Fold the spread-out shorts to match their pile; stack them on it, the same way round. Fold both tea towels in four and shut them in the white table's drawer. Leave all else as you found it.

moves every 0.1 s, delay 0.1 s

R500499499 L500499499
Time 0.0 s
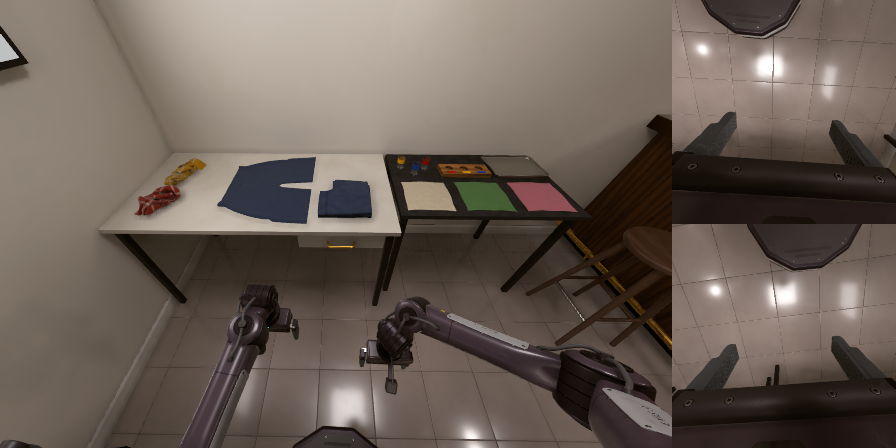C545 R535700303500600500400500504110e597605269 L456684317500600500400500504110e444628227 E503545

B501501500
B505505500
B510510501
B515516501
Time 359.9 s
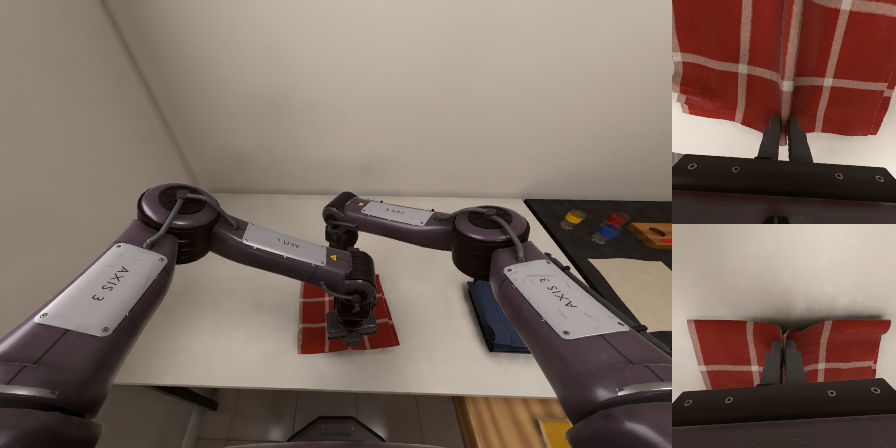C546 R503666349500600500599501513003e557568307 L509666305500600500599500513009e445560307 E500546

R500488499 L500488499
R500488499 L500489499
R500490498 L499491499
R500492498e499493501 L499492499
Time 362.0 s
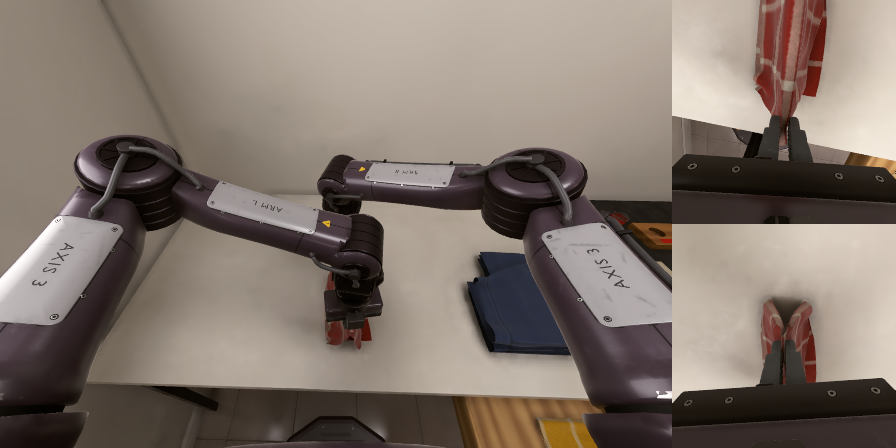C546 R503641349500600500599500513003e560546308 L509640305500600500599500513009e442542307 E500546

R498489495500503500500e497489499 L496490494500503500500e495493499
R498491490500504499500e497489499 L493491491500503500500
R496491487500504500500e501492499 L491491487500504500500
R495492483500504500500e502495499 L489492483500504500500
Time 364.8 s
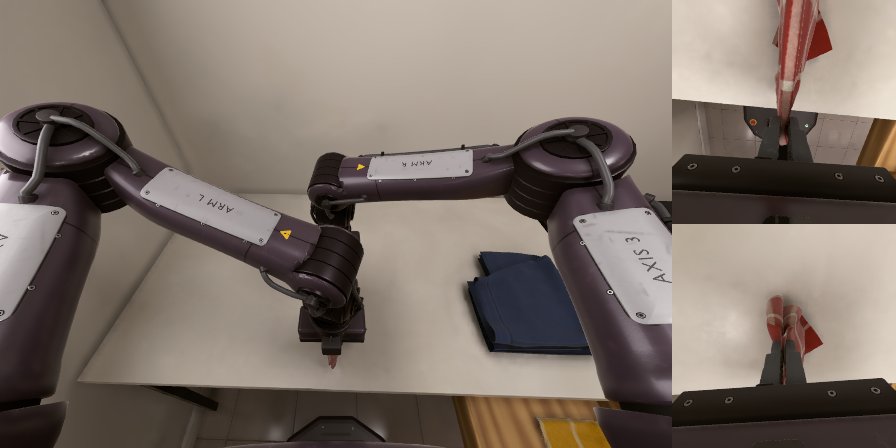C546 R499632335500600500600500500003e563538307 L499632291501600500600499500009e433534304 E500546

R500480498e499482500 L501480498e500482500
R501475498e499480500 L500475498e499479499
R501475499e499479500 L500475499e498478499
R500480499e498481500 L500480499e500481500
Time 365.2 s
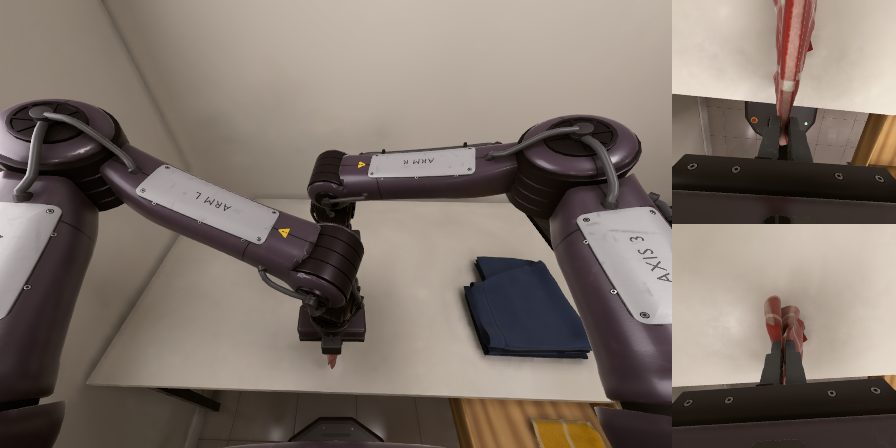C546 R500630335500600500600500500003e563538307 L499631291500600500600500500009e433534304 E500546

R500482499e498482501 L500482499e500483501
R500479499e498481501 L500479499e500481500
R500477499e499480500 L500478499e500479500
R500478499e498480500 L500479498e500479500
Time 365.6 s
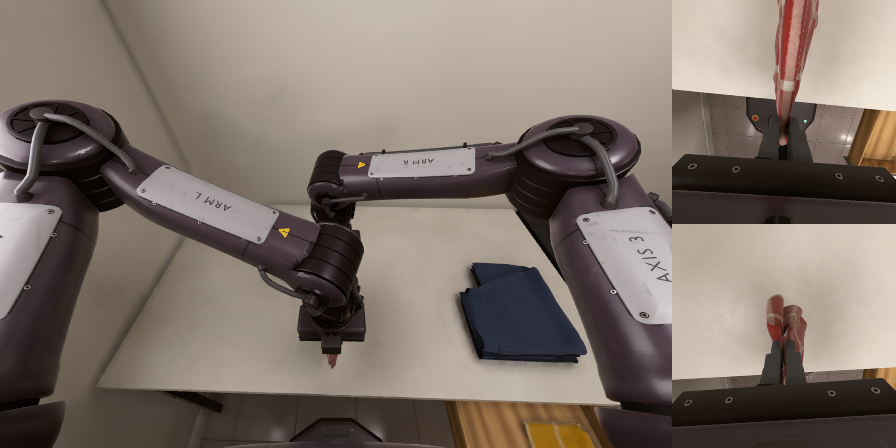C546 R500631335500600500600500500003e563538307 L499631291500600500600500500009e433534304 E500546

R500478498e498480500 L500479498e500480500
R500479498e498481500 L500479499e500481500
R500480499e498481500 L500479499e500481500
R500480499e498481500 L500480499e500481500
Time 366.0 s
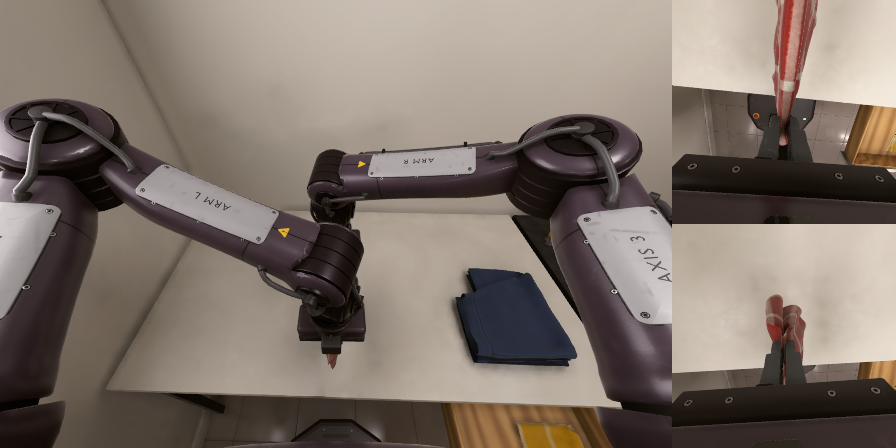C546 R500631335500600500600500500003e563538307 L499631291500600500600500500009e433534304 E500546

R500480499e498482501 L500481499e500481500
R500482499e498483501 L500482498e501482501
R501486499e498484501 L500486498e501485501
R501492498 L500492499e500492501
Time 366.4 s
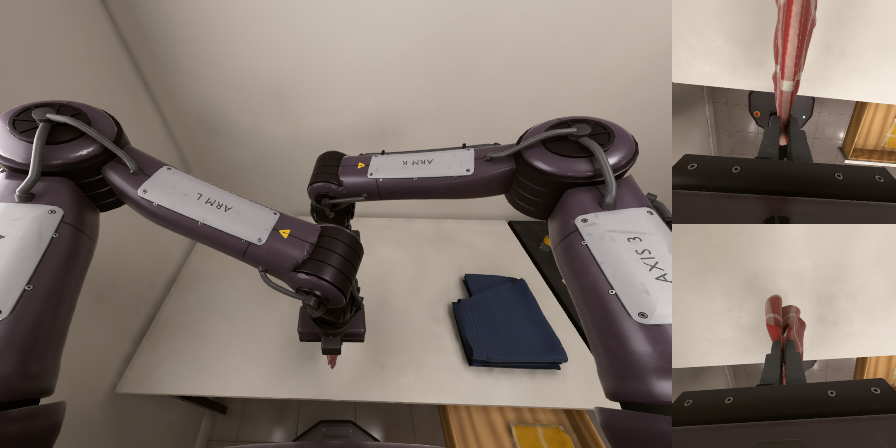C546 R499632335500600500600500500003e563538307 L499632291501600500600499500009e433534304 E500546

hold
R500499499
L500499499
hold
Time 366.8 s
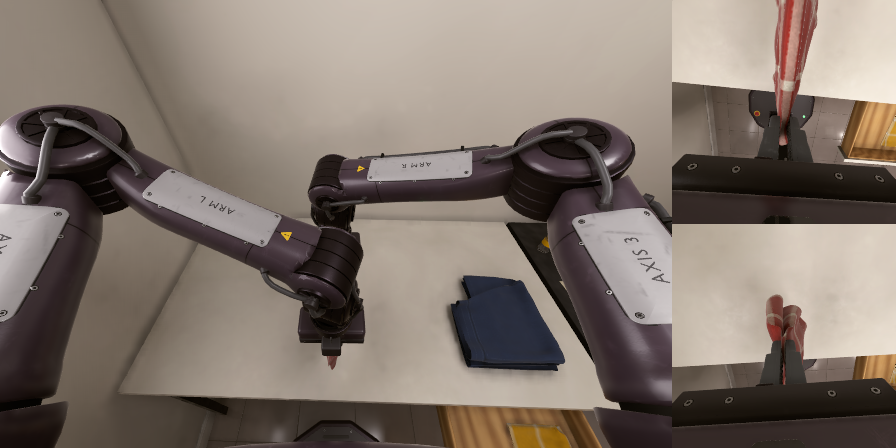C546 R500633335500600500600500500003e563538307 L499633291501600500600499500009e433534304 E500546

hold
hold
hold
hold
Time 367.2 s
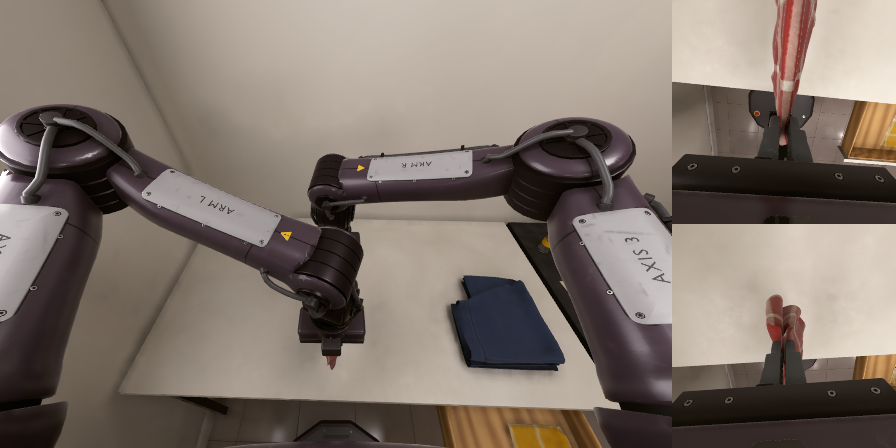C546 R499633335500600500600500500003e563538307 L499633291501600500600499500009e433534304 E500546

hold
hold
hold
hold
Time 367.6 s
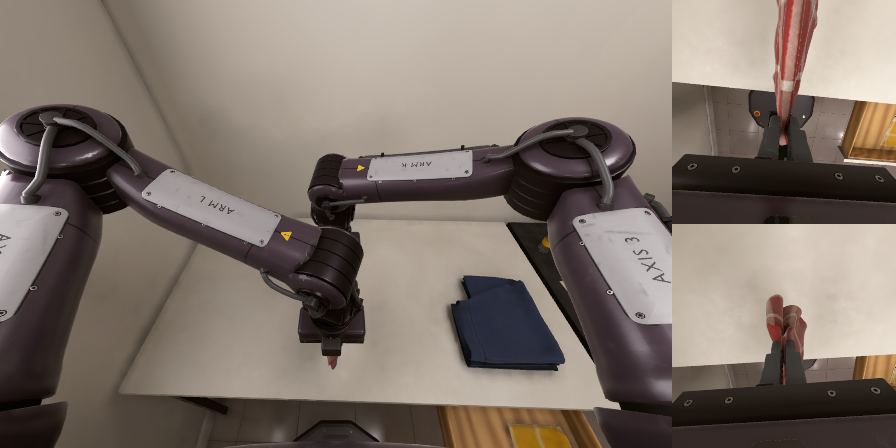C546 R500633335500600500600500500003e563538307 L499633291501600500600499500009e433534304 E500546

R501495499500500500527
R501491499
R501489499
R501489500e498491498
